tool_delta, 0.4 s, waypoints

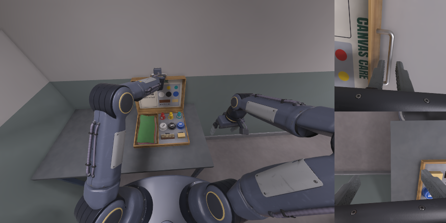R 300 529 319, 0 100 1, -99 0 -14, 109. L -63 421 711, -5 34 94, -3 -94 34, 19. Base. Head -3 49. Camera 780, 0 75 66, 100 0 0

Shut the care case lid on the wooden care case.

R500500500 L499500528500501500500 E501500
